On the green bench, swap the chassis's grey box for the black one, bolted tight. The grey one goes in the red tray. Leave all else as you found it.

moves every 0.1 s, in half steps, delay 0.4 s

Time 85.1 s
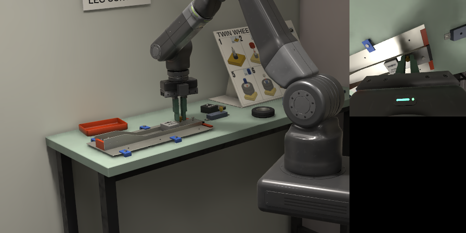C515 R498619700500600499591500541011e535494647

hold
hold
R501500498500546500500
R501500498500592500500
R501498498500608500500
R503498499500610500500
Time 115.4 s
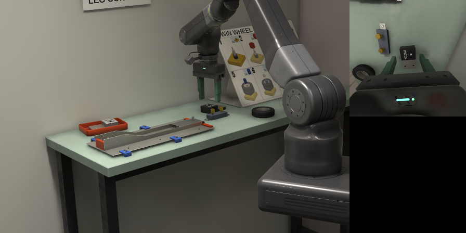C515 R524615746500600500429500571064e546505672

R501524498
R501518498
R501508498
R501504498
R501504498
hold
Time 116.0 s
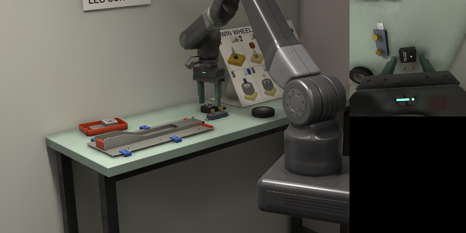C515 R524620746500600500429501571064e545507674

hold
R501498498500500500460
R501498498500500500460
R501498498500500500460
R500498496502500501460
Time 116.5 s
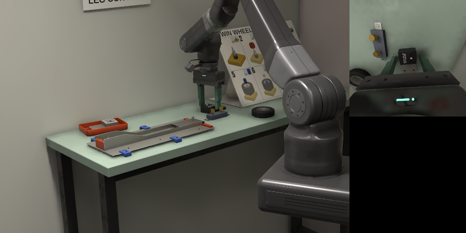C515 R524622746500600500429500571064e545508674

R500498496502500501490
R501498498500500500490
R501498498500500500490
R501498498
hold
hold
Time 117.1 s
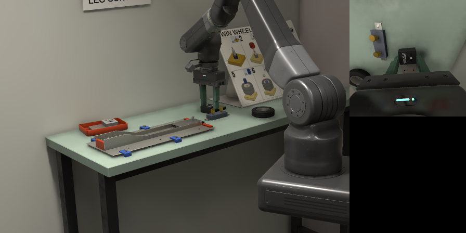C515 R524622746500600500429500571046e545508674

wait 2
R501486498
R502472496
R500456496500502500500
R497448492
R484454474500504500500
R470466452
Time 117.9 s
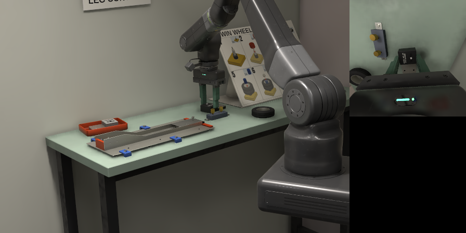C515 R524620746500600500429500571046e545507674

R451480427501504498500
R439488407500504500500
R432494397500504500500
R433498396500506500500
R432500395500506500500
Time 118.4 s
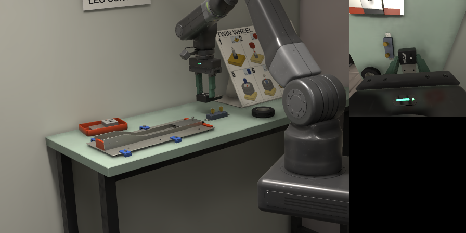C515 R519609739500600500431500573046e546501667

R432498395497506501500
R432496395499504502500
R433498396500504500500
R437500402500504500500
R441502413497504501500
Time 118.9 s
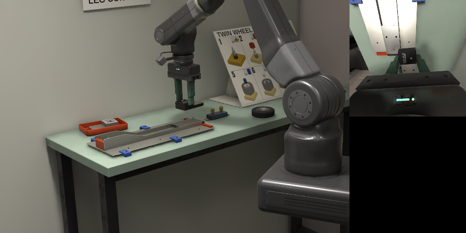C515 R500609712501600501435500576046e540494651

R454510430495504497500
R468520451490504493500
R481524475487504491500
R493520492487502491500
R500510500491500496500
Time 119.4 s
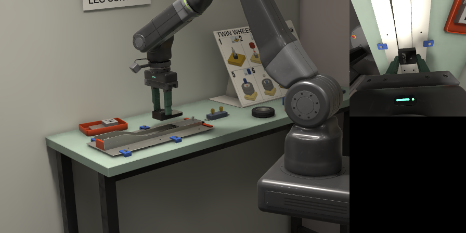C515 R483609686501600500438501579046e534491637

hold
hold
hold
hold
hold
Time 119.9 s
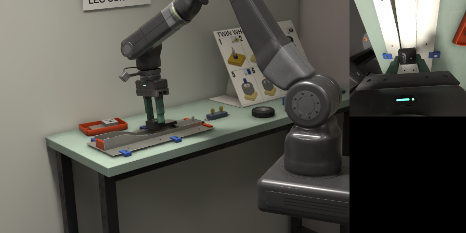C515 R479614681508599490440512579046e526496638

hold
R502500501
hold
hold
R503498499
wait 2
R501502498
R501506498
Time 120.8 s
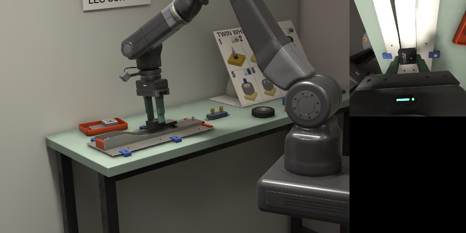C515 R480614682507599490440512579046e526496639

R501506498
R503504499
R502504501
hold
R499502502
R499502502
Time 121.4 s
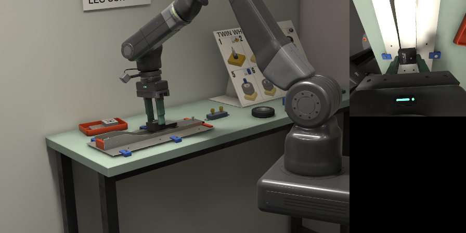C515 R479616682507599490440512579046e526496639

R499502502502500501500
R500502500504500502500
R500504500506500505500
R501506498510500507500
R501506498512500508500
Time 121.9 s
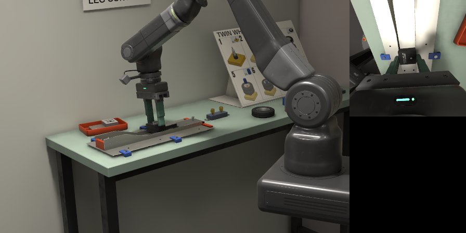C515 R479617682508599490440512579046e525497639

R501508498510500507500
R503506499506500505500
R504504500504500504500
R506502501
R507500504
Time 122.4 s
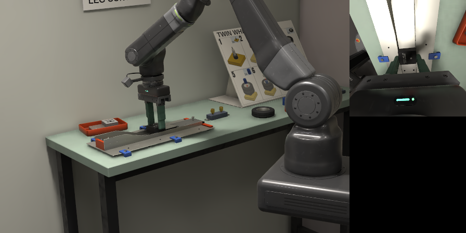C515 R479618682503600497440505580046e526496638

R509502504
R511502505
R511502505
R509502504
hold
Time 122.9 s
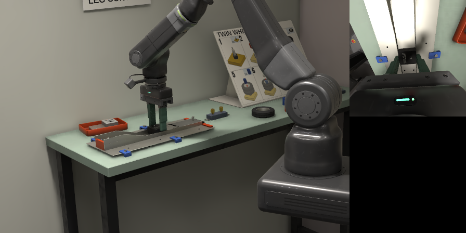C515 R480620683500600500440500580046e527495637

R504500500
hold
hold
R511500505
R521500512
R529500519
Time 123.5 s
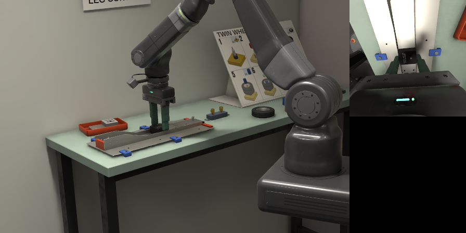C515 R482620684500600500440500580046e528495638

R531500522
R528500520
R520500514
R515500510
R513500506
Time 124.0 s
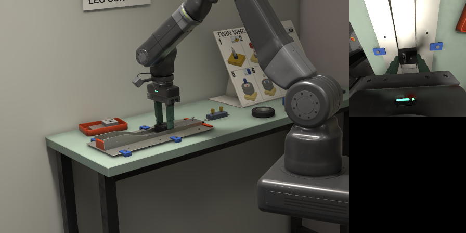C515 R487620687500600500440500580046e530494639

hold
hold
R503498499500500500500
hold
hold
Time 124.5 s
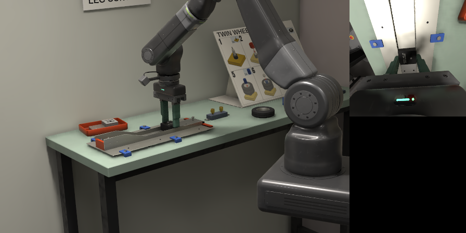C515 R490620690500600500440500580046e532494641

hold
R503498499500500500500
hold
hold
hold
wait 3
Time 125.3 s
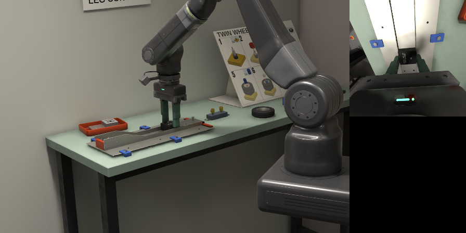C515 R490620690499600499440500580046e532494641

hold
R501498498500500500512
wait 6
R504492502
R507482504503496499465
R509472504503478499500
R509468504501456498500
R520474519501434498500
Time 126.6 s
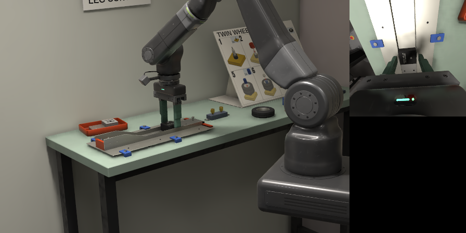C515 R490619690499600499440500580058e532494641

R536486536500422500500
R547494545500418500500
R550496547500418500500
R551498545500416500500
R549500545500414500500
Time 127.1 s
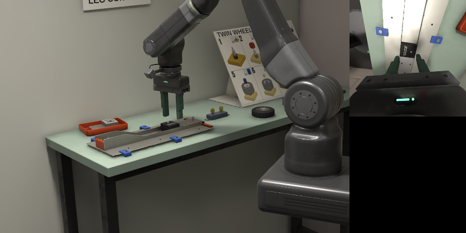C515 R493613692500600501418500558034e536491640

R548500544501414498500
R548498544501414498500
R548498544500414500500
R547498545500414500500
R547498545502416501500
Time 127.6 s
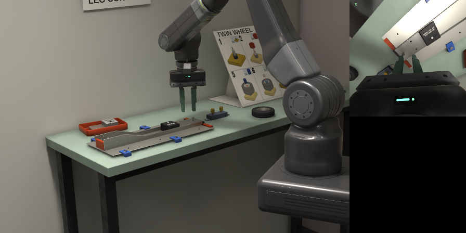C515 R506613705499600500401500483023e541491647

R547500541502420501500
R539502533501432498500
R528504525501442498500
R515506514500458500500
R507506504500472500500
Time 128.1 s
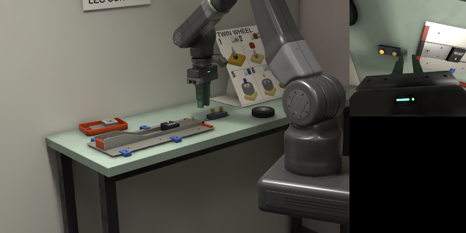C515 R519613718499600500444500417023e546493654

hold
R501500498502496501500
hold
hold
hold
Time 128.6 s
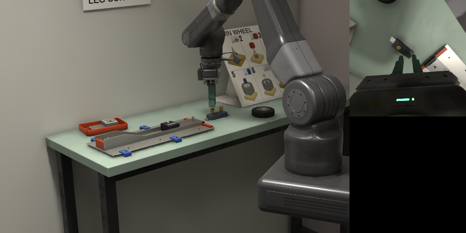C515 R525614724500600499489499401023e548494658

hold
hold
R500498496
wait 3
R502502496500494500500
R502506496500486500500
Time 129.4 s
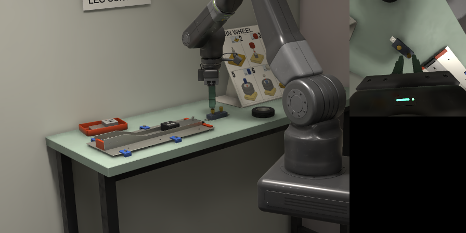C515 R525615724499600500490500400023e548494658

R502514496500486500500
R500520496500490500500
R499516497500494500500
R501508498
R501504498
R502502496
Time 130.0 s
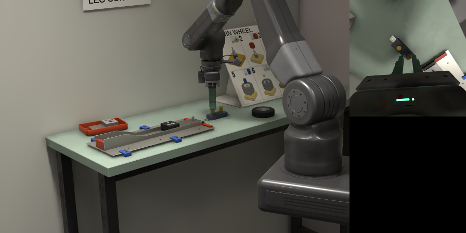C515 R525617724499600500499500400023e548495659

hold
hold
R501498498500500500477
hold
R501500498
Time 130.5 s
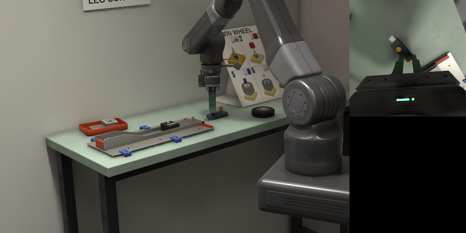C515 R525619724499600500500500400023e547496661

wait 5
R501488498
R501476498503496499500
R502462496502476501500
R499458493500450500500
R491464487500430500500
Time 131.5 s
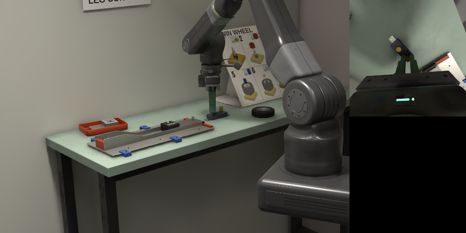C515 R525619724499600499500499400011e547496661

R483474476500416500500
R471484459500412500500
R460490445500412500500
R456494440500412500500
R458498441500412500500
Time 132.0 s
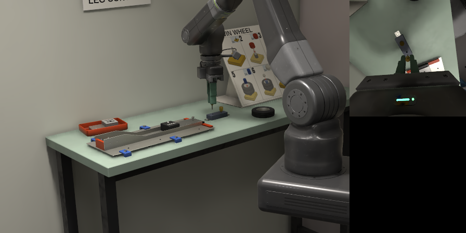C515 R524611723500600500533500406011e549493656

R460498445500412500500
R462498446499412502500
R460498445499412502500
R461500447500416500500
R469504458500424500500
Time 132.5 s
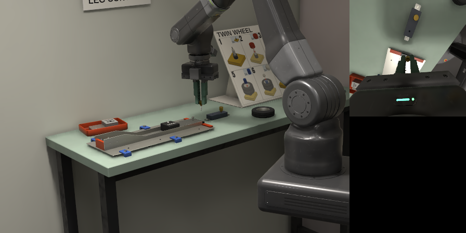C515 R515609711500600500589500454011e546489647

R479508470499436502500
R490510484499454502500
R497508492500472500500
R502504496500486500500
hold
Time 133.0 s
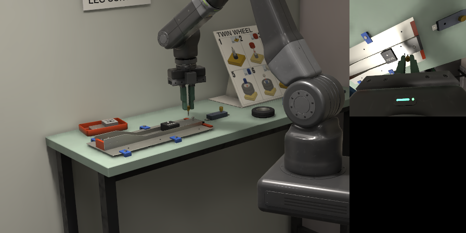C515 R504609696501600500592500539011e543488640

hold
hold
hold
R500500500
R500504500
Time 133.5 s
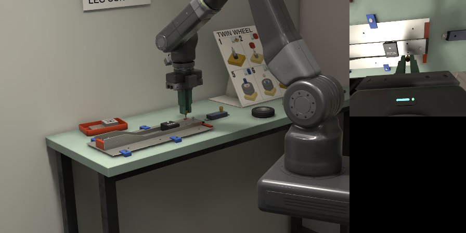C515 R502611694500600499579500561011e541488640

R503508499
R503508499
R503508499
R501508498
R501508498
R501508498
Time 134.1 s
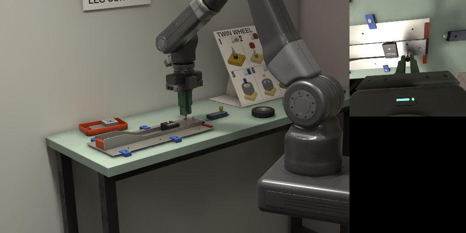C515 R502613694500600499579500561011e541489640

R503506499
R503506499
R501506498
R501508498
R501508498
